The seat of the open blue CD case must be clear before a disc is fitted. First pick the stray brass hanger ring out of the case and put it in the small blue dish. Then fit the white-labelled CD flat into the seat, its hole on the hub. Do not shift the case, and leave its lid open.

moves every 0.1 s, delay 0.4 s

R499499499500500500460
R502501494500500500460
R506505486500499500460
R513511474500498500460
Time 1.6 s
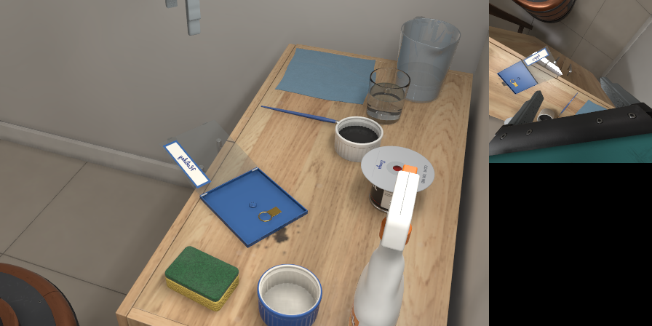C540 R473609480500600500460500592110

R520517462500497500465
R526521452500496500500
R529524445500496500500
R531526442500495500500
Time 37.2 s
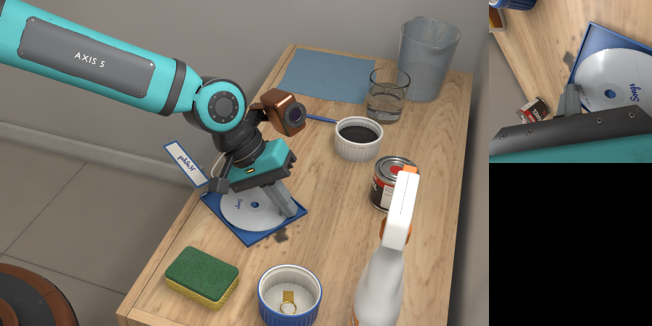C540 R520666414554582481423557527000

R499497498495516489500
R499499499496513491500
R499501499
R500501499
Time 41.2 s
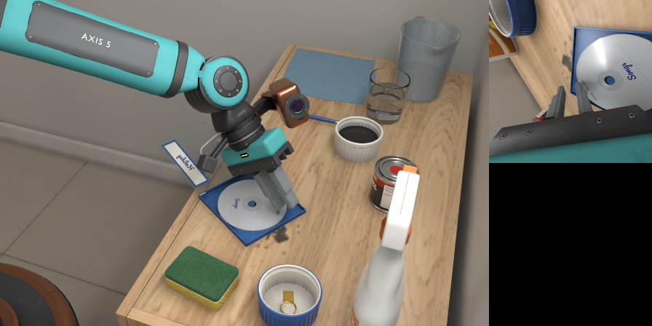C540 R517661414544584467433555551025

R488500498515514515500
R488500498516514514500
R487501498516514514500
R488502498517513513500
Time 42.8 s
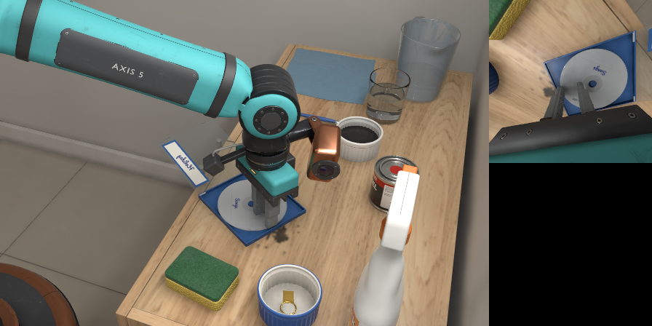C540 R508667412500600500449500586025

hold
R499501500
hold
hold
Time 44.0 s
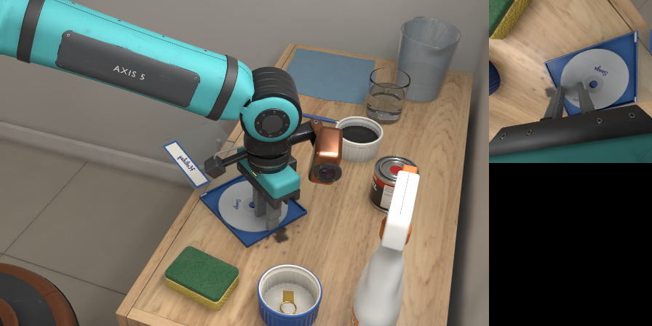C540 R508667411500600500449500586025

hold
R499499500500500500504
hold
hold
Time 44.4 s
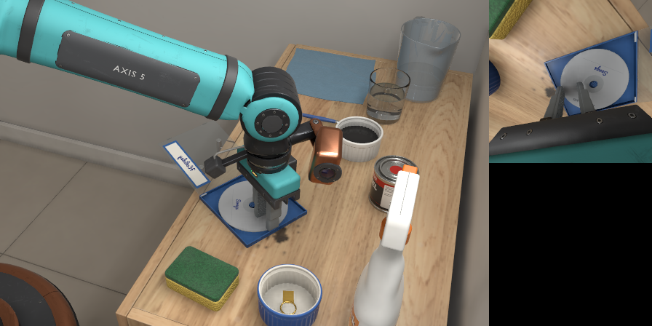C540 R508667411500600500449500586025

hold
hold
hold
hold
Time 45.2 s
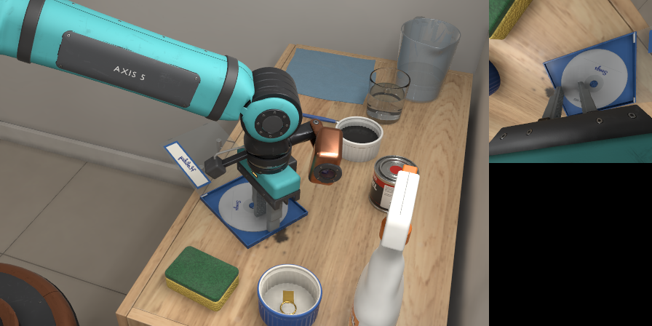C540 R508667411500600500449500586029

R499498501
hold
hold
R498488501
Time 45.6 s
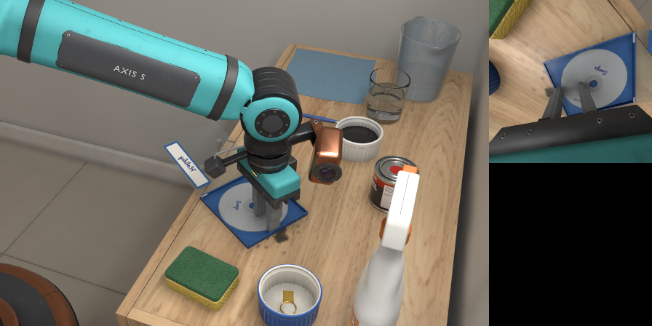C540 R508667411500600500449500586029

R497475502500500500540
R494456506500500500540
R491441509500500500540
R488432512500500500540
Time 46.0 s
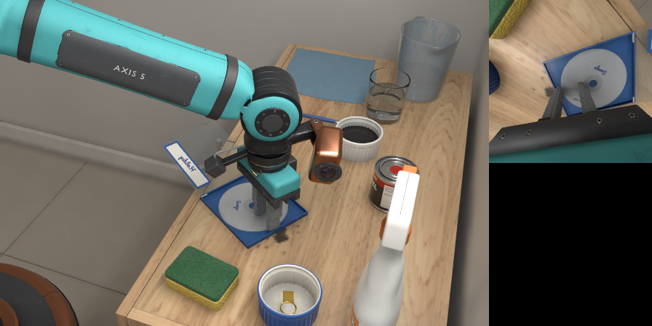C540 R508667411500600500449500586029

R486430514500500500529
R487440513
R489452511
R493470507
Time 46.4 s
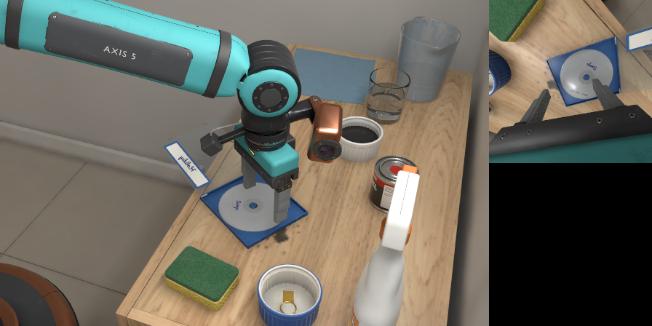C540 R507655413500600500449500586091

hold
hold
R498497500
hold
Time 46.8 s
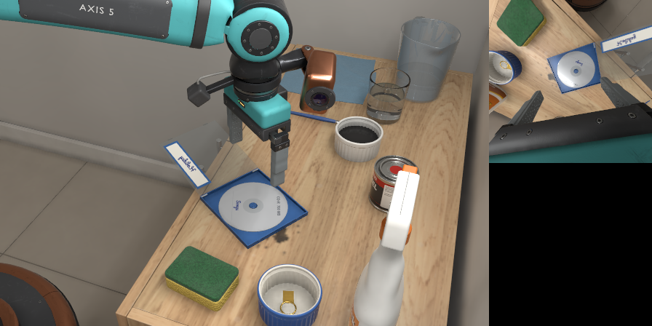C540 R504637416500600500449500586110

hold
hold
hold
hold
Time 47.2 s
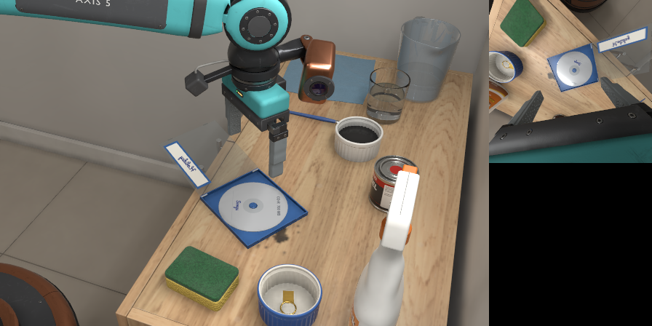C540 R503635417500600500449500586110

hold
hold
hold
hold
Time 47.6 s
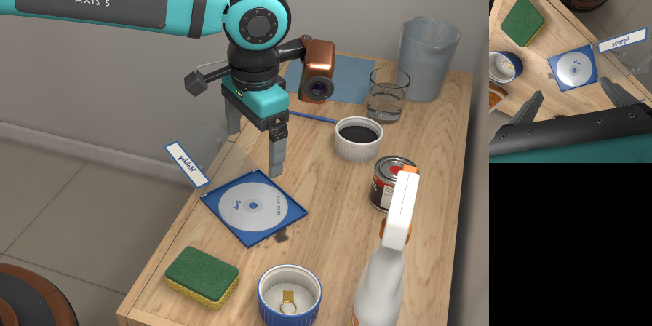C540 R503635417500600500449500586110

hold
hold
hold
hold
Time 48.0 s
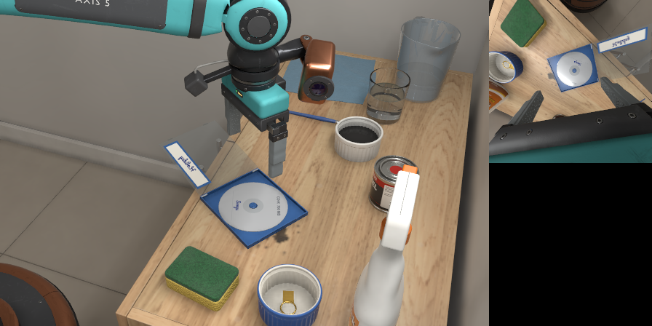C540 R503635417500600500449500586110

hold
hold
hold
hold
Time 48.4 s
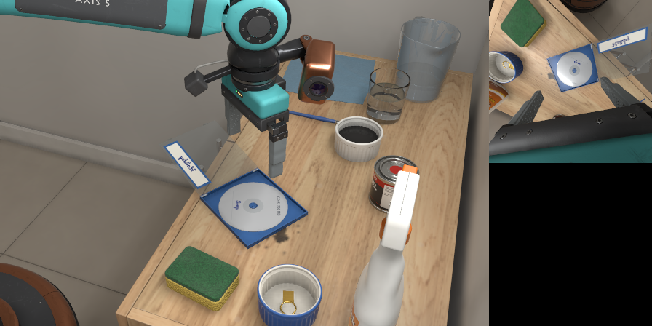C540 R503635417500600500449500586110

hold
hold
hold
hold
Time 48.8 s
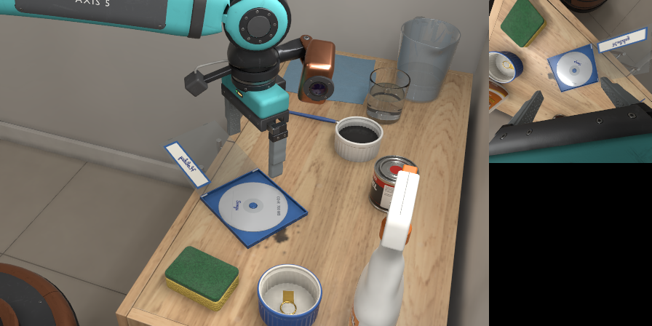C540 R503635417500600500449500586110

done
